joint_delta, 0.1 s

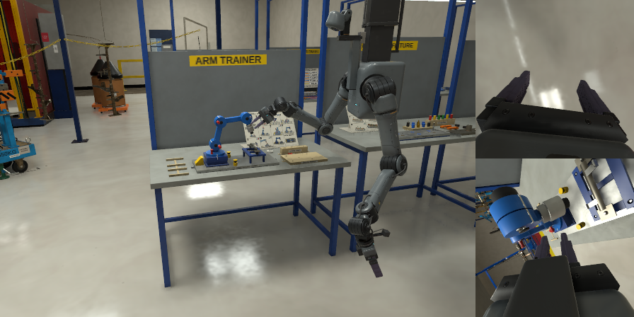R joints 17 22 -16 114 -6 -79 127, 610 -258 1031, 76 -15 -63, -62 10 -77, 25. L joints -17 4 43 73 4 -84 -54, 68 529 595, -43 -4 -90, 9 99 -8, 94. Torso joints 451. Base. Camera 539 1731 1456, 9 -95 -31, -100 -8 -2

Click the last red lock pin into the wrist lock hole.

R507500496494501502501500 L505503499498500499501500 B472491498
